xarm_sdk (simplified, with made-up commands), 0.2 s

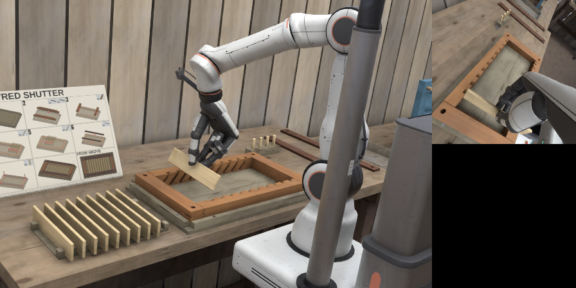R 472 82 141, 3 40 -91, -2 -91 -40, 4, tips 22 53 176, 34 77 178, 9 78 178, -14 60 80, -31 59 73. Base. Camera -679 1062 725, 70 -63 -33, -64 -76 11
arm.set_servo_cartesian([472.5, 82.2, 141.2, -156.1, -0.9, -1.6])
arm.set_gripper_position(23)
arm.move_thumb(21.6, 52.8, 176.4)
arm.move_index(34.0, 77.5, 178.0)
arm.move_middle(9.0, 78.0, 177.6)
arm.move_ring(-14.0, 60.1, 80.1)
arm.move_little(-31.0, 59.1, 72.7)
base.move(0.0, 0.0, 0.0)

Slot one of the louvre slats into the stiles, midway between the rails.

arm.set_servo_cartesian([476.1, 27.9, 136.4, -152.6, -1.3, -2.2])
arm.set_gripper_position(0)
arm.move_thumb(22.6, 62.3, 173.7)
arm.move_index(32.7, 73.0, 176.0)
arm.move_middle(8.2, 73.4, 175.8)
arm.move_ring(-14.9, 61.4, 79.3)
arm.move_little(-30.4, 59.1, 72.6)
base.move(0.0, -0.2, 0.0)
